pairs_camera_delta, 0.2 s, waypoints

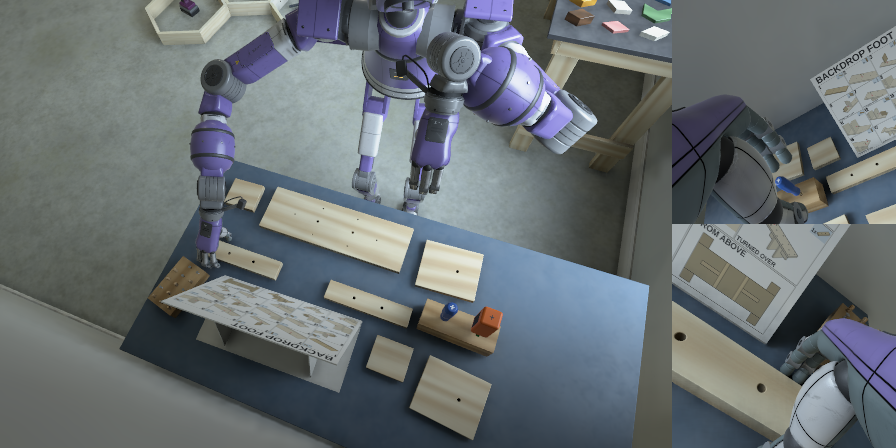R -338 80 1291, 8 41 91, -35 86 -36, 72, tips 15 4 124, 21 91 125, 4 91 125, -12 91 122. L 163 -99 840, 7 41 91, 24 -89 38, 40, tips 15 -19 124, 21 -75 125, 4 -74 125, -12 -75 122. Base. Camera 1194, -8 -41 -91

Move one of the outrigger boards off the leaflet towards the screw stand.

R: position x=+0 y=+0 z=+0 rotation rx=-0.3 ry=-0.4 rz=-0.3 grip=-24 thumb thumb_x=+0 thumb_y=+14 thumb_z=+0 index index_x=+0 index_y=-12 index_z=+0 middle middle_x=+0 middle_y=-12 middle_z=+0 ring ring_x=+0 ring_y=-12 ring_z=+0 | L: position x=+0 y=+0 z=+0 rotation rx=+0.0 ry=+0.2 rz=-0.1 thumb thumb_x=+0 thumb_y=+0 thumb_z=+0 index index_x=+0 index_y=+0 index_z=+0 middle middle_x=+0 middle_y=+0 middle_z=+0 ring ring_x=+0 ring_y=+0 ring_z=+0 | base forward=+0 left=+0 turn_left=+0.0
